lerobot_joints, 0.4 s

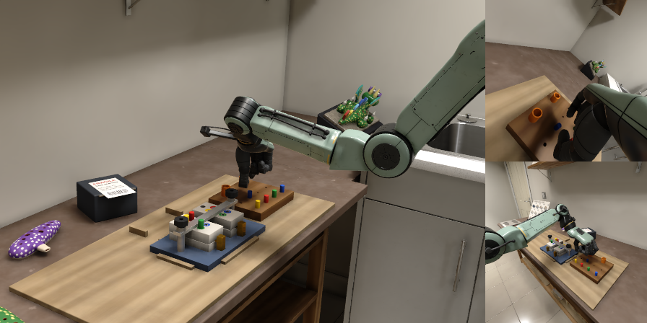R joints -26 26 74 -42 -94 79, 671 127 885, 4 -8 -100, 51 -85 8, 17, tips 22 31 129, 23 82 131, 8 52 89, -13 48 80. Torso joints 713. Base. Camera -459 1140 1477, 71 -62 -33, -64 -76 5
{"j1.pos": -25.5, "j2.pos": 26.3, "j3.pos": 74.0, "j4.pos": -41.8, "j5.pos": -94.2, "j6.pos": 78.8, "grip.pos": 15, "thumb_x.pos": 22.5, "thumb_y.pos": 31.1, "thumb_z.pos": 128.6, "index_x.pos": 22.8, "index_y.pos": 81.8, "index_z.pos": 130.8, "middle_x.pos": 8.3, "middle_y.pos": 52.1, "middle_z.pos": 89.0, "ring_x.pos": -13.3, "ring_y.pos": 48.4, "ring_z.pos": 79.7, "t1.pos": 713.3, "forward.pos": 0.0, "left.pos": 0.0, "turn_left.pos": 0.0}

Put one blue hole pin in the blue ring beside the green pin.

{"j1.pos": -24.0, "j2.pos": 26.2, "j3.pos": 70.0, "j4.pos": -41.9, "j5.pos": -90.3, "j6.pos": 81.4, "grip.pos": 15, "thumb_x.pos": 22.5, "thumb_y.pos": 30.4, "thumb_z.pos": 128.6, "index_x.pos": 22.8, "index_y.pos": 81.7, "index_z.pos": 130.8, "middle_x.pos": 8.4, "middle_y.pos": 52.1, "middle_z.pos": 89.1, "ring_x.pos": -13.2, "ring_y.pos": 48.5, "ring_z.pos": 79.9, "t1.pos": 713.3, "forward.pos": 0.0, "left.pos": 0.0, "turn_left.pos": 0.0}
